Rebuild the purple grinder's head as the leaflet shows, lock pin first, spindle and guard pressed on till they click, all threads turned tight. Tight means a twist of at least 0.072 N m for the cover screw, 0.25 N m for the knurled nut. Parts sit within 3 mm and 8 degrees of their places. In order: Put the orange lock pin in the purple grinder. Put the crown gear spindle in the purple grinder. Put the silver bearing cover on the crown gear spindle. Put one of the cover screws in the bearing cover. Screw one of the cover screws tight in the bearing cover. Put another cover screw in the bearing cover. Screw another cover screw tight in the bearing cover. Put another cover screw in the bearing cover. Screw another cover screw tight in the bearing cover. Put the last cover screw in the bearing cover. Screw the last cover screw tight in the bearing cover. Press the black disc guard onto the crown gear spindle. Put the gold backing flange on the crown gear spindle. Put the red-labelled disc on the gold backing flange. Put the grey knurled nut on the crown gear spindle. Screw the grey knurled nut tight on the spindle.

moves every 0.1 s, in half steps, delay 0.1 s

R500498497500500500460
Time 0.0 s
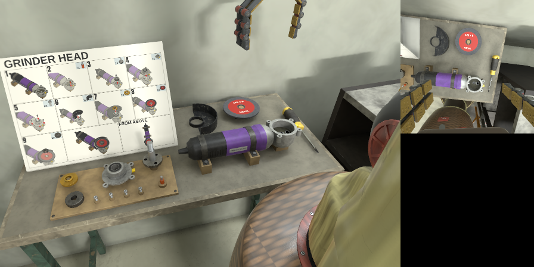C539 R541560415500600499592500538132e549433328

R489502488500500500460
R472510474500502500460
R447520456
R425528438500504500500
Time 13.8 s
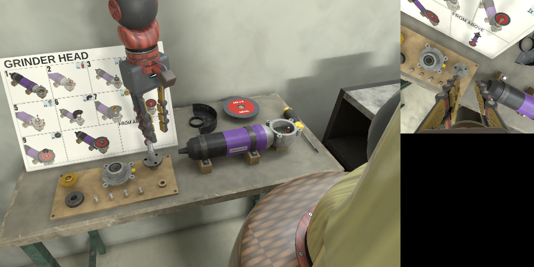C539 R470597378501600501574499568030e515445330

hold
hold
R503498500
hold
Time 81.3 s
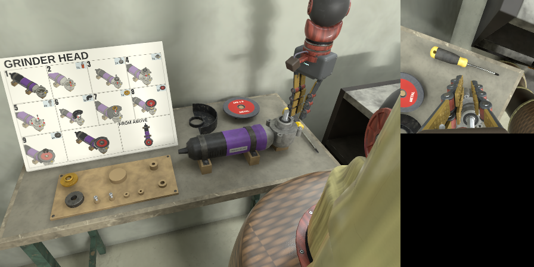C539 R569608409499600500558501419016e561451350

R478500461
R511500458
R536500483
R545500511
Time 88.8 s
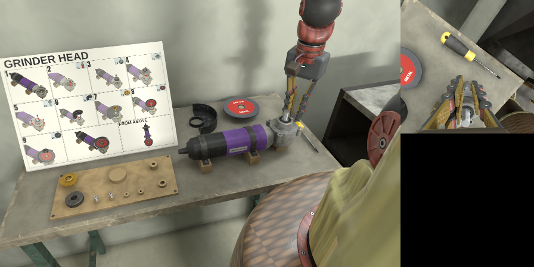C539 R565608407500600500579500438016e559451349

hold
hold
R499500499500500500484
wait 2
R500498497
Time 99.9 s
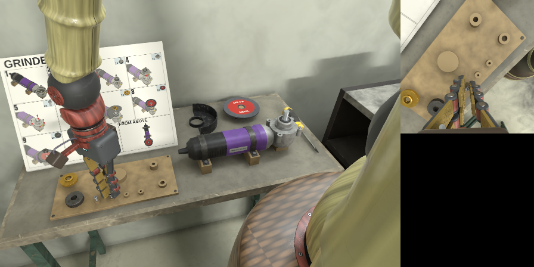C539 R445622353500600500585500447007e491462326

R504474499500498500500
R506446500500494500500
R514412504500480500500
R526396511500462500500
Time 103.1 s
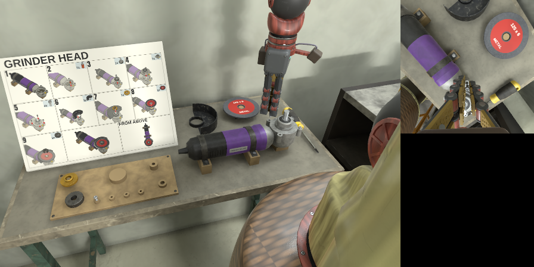C539 R547602405500600500538500592007e550447344

hold
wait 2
R500500497
R500504497
R500506497
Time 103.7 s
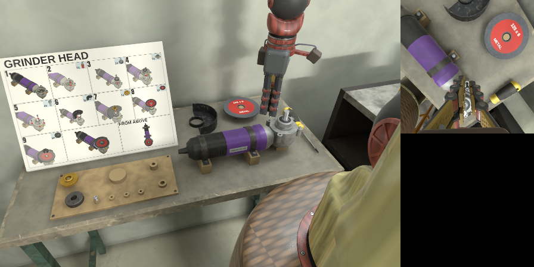C539 R546603405500600500538500592007e550447344

R500508497
R500508497
R500508497
R500506500
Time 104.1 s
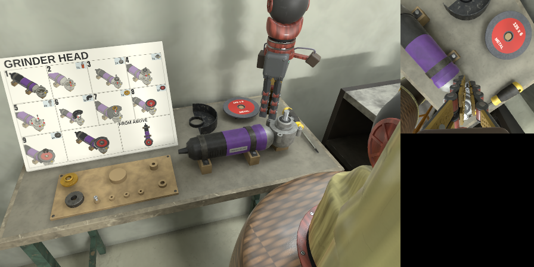C539 R546605405500600500538500592007e550448346

R501508499
R501508499
R500508497
R500508497
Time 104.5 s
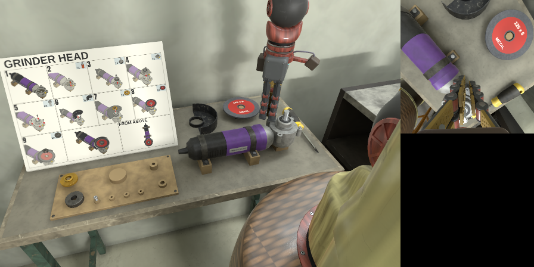C539 R546607405500600500538500592007e550450347

R500508497
R500506497
R500496497
hold
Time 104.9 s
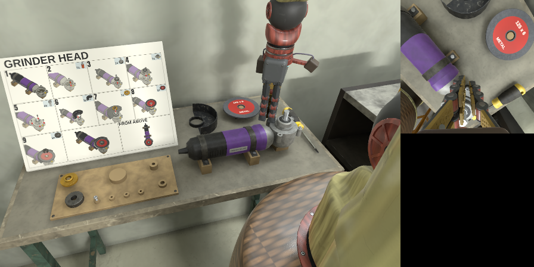C539 R546608405500600500538500592007e550450348

hold
hold
hold
hold
R501498499500522500500
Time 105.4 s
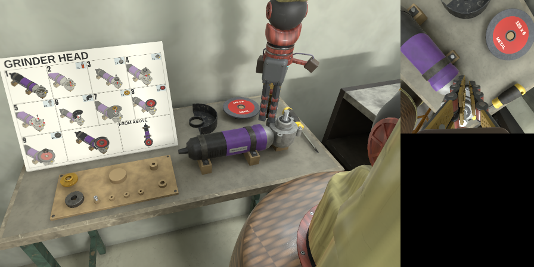C539 R546608405500600500538500592007e550450348

R503498500500546500500
R503500500500560500500
R503500500500556500510
R501500499500536500508
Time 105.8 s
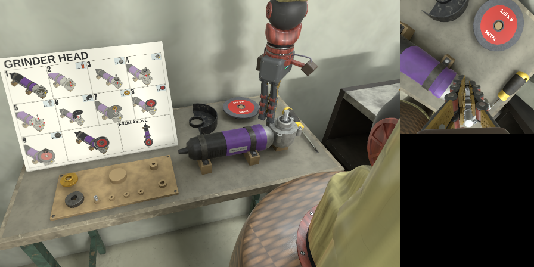C539 R546608406500600500564500577007e550450348

R501500499500516500500
hold
hold
hold
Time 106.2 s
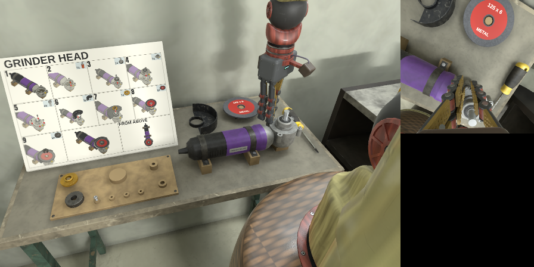C539 R547608406500600500573500569015e550451349

hold
hold
R510498508
R516496518
R503496530
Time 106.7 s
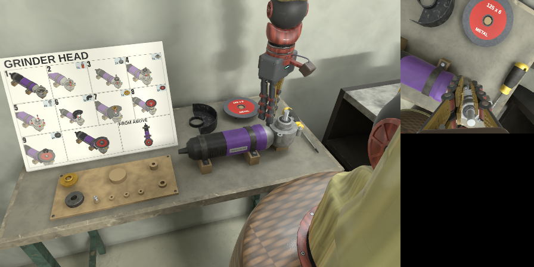C539 R547608406500600499573500569017e550451349

R485496537
R472494525
R472492499
R494492470
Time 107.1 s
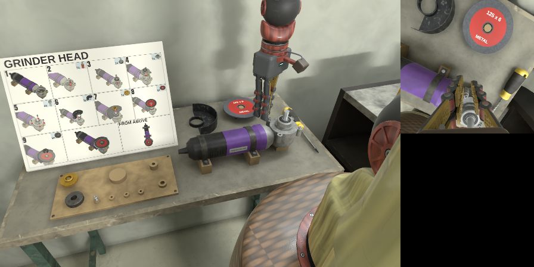C539 R544608410500600499573501569016e549452352

R522494456
R541496482
R539502513
R512502537
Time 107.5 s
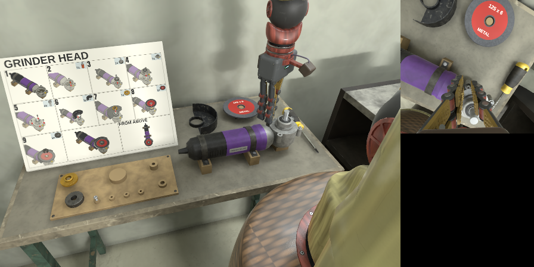C539 R548607405500600500572500569016e550450347

R481500544
R463496531
R466494504
R493494471
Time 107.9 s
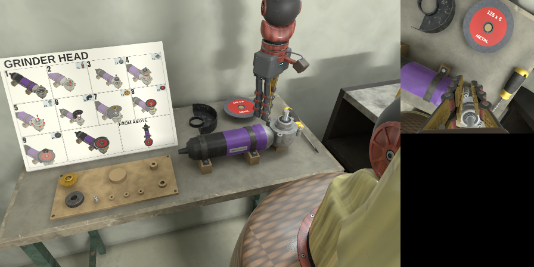C539 R544608410500600499573501569016e549452352

R523494457
R541494482
R539500513
R512502537
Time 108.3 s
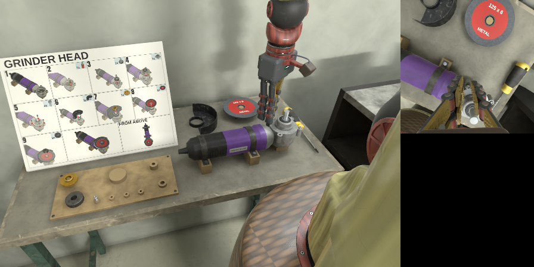C539 R548607405500600500572500569016e550450348

R479500543
R463498531
R463498507
R494496473
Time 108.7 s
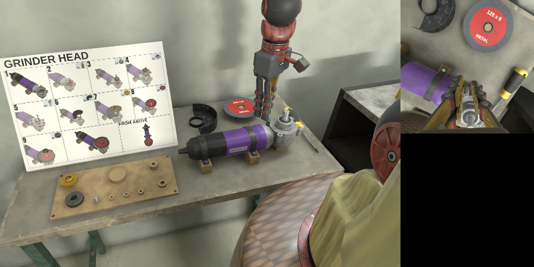C539 R544607410500600499572501569016e549452351

R522494456
R542494481
R539500513
R511500539
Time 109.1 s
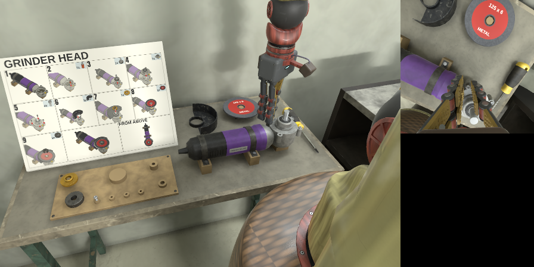C539 R548607405500600500572500569016e550450347

R479500543
R463498531
R461496508
R492496473
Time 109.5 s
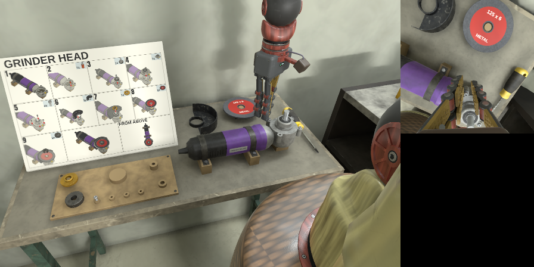C539 R544608410500600499572501569016e549452352

R522494456
R542496481
R540498515
R512500537
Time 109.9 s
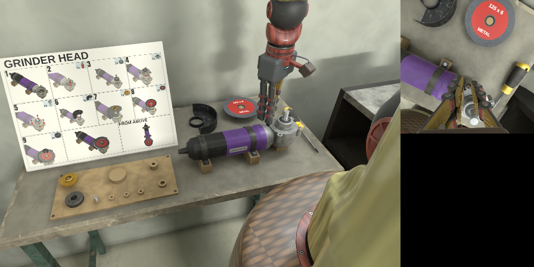C539 R548608405500600500572500569016e550450348

R479498543
R463496531
R464496505
R493494471
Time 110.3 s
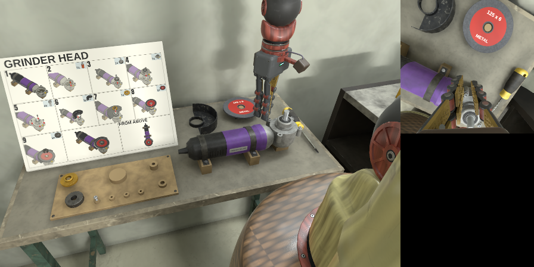C539 R544608410500600499572501569016e549452351

R522494456
R542496481
R539500513
R511500539
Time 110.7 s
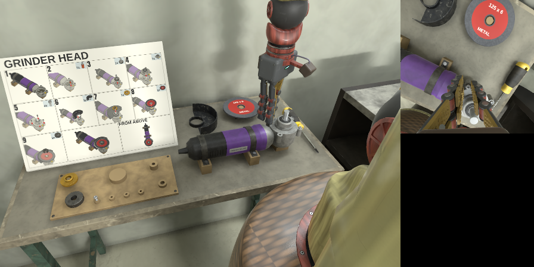C539 R548608405500600500572500569016e550450347

R479500543
R463498531
R464496505
R493494471
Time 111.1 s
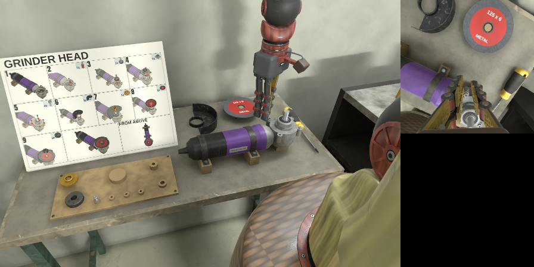C539 R544608410500600499572501569016e549452352

R522494456
R541494482
R540498515
R514500536
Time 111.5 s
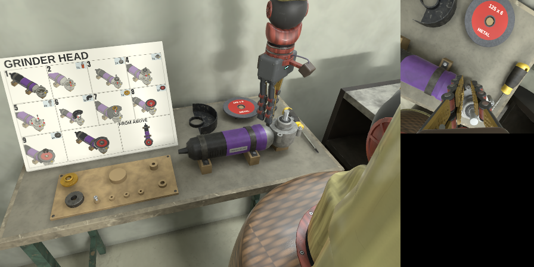C539 R548607405500600500572500569016e550450348

R479500543
R463498531
R464494505
R493492471
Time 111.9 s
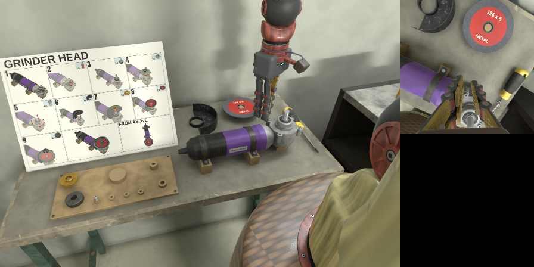C539 R544608410500600499572501569016e549452352

R522494456
R541496482
R539500516
R512502537
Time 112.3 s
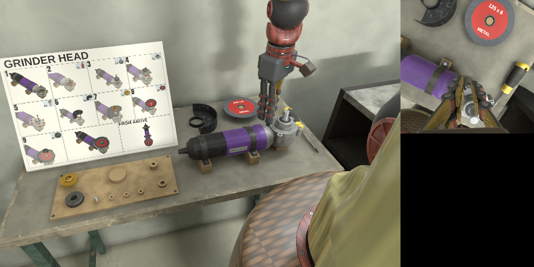C539 R548607405500600500572500569016e550450347

R479500543
R463498531
R457500509
R483502472
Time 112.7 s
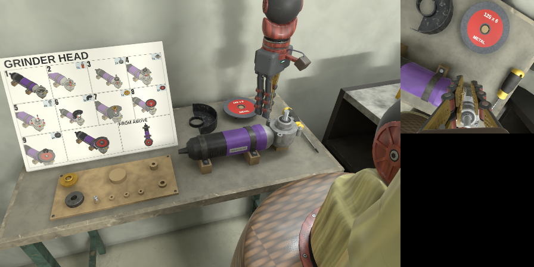C539 R544607410500600498572501569015e549452351

R508498474
R525496480
R523498487
R513498494
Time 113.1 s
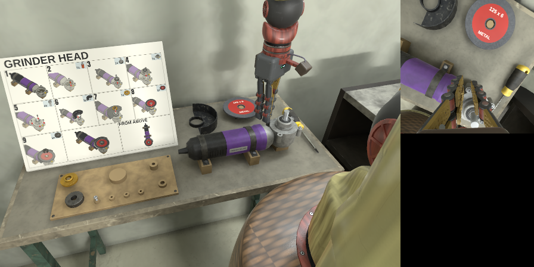C539 R545607406500600500572500569016e549451349

hold
R499498499
hold
hold
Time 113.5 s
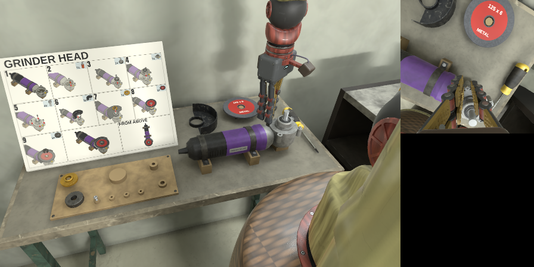C539 R546608406500600500572500569016e550450348

hold
hold
R500496497
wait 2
R511498506
R519498518
R507498529
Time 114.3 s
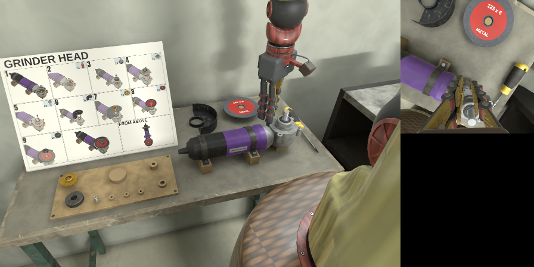C539 R547608406500600500572500569017e550451348

R487496536
R470494524
R469492498
R493492471
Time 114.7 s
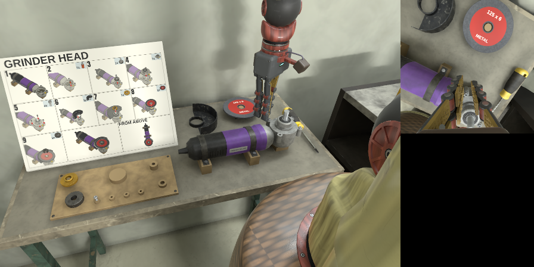C539 R544608410500600499573501569016e549452351

R522496459
R542498481
R539500513
R520500525
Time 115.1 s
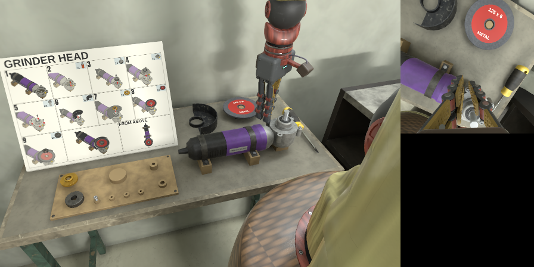C539 R546608407499600502572499569014e550450348

R496496528
R476496519
R469494501
R490494477
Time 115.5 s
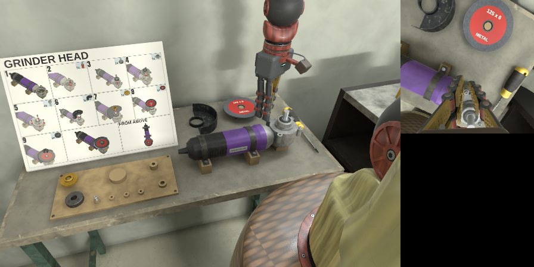C539 R544607409500600500573501569015e549452351

R518496460
R539496484
R540500512
R523500525
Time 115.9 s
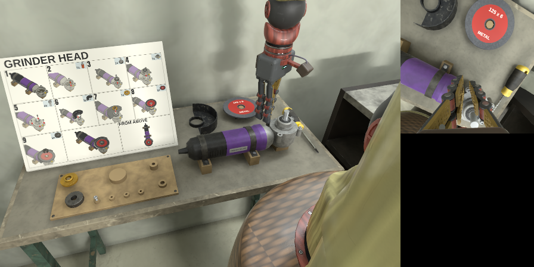C539 R546608407499600502572499569014e549450347

R494498529
R472496523
R464494505504496499500
R485494486503484500500
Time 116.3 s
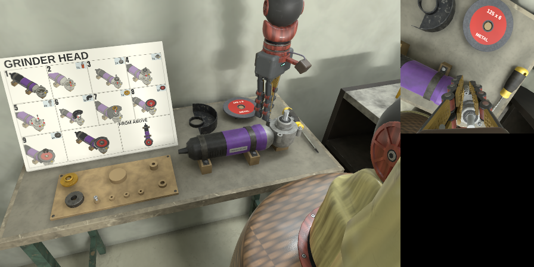C539 R544607409500600499572501569015e549452351

R508496474501470499500
R524494479501462499500
R521496484500462500500
R513498494500474500500
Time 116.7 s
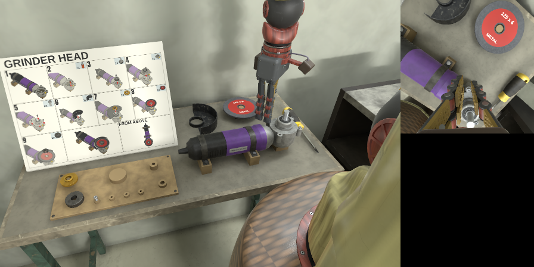C539 R545607406500600500557500582016e549450348

R506502497
hold
hold
hold
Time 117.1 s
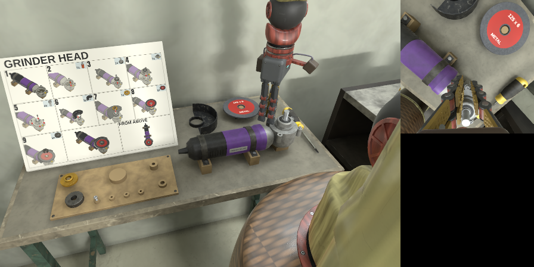C539 R546608405500600500550500587016e550450348

R500498497
R500500500500500500484
hold
hold
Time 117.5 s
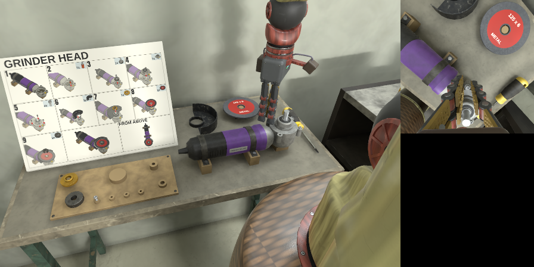C539 R546608405500600500550500587016e549450348

hold
hold
hold
hold
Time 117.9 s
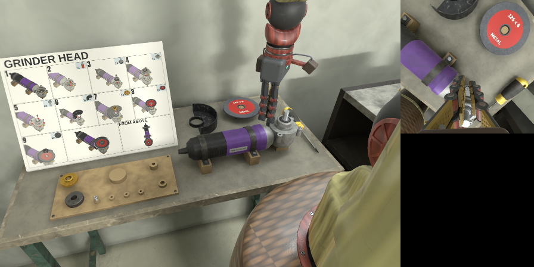C539 R546608405500600500550500587008e549451348

hold
hold
hold
R500496497501514501500
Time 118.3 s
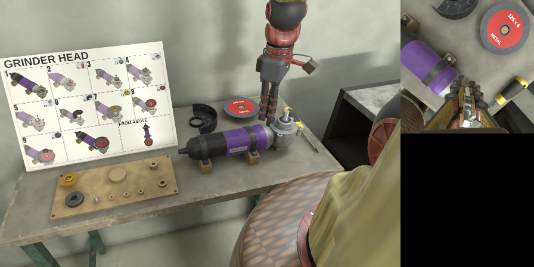C539 R546608405500600500550500587007e549451348

R501496499501526501500
R501496499500534500500
R501496499500534500500
R501496499500526500500
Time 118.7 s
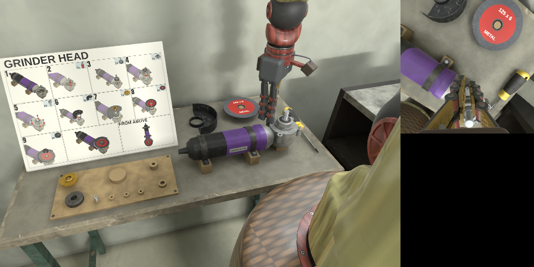C539 R546608406500600500564500577007e550451348

R501496499500518500500
R500496497500512500500
R500496497500512500500
R500496497500512500500
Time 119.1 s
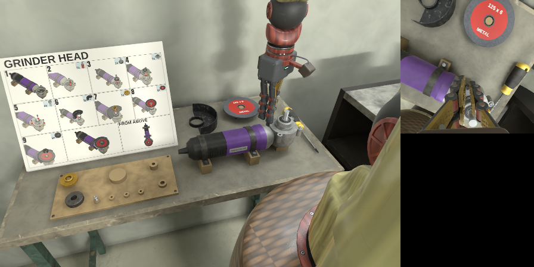C539 R547608406500600500573500568007e550451348

R500496497500514500500
R501496499500520500500
R500496497500496500500
hold
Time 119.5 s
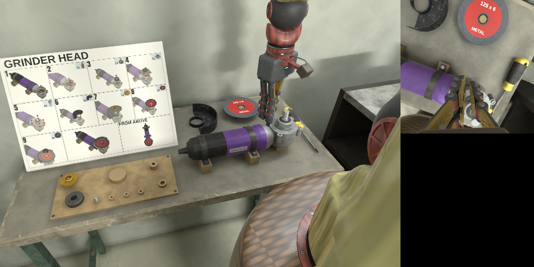C539 R547608406500600500580500560007e550451348

hold
R500496497500500500500
hold
R500496497500504500500
R501496499500514500500
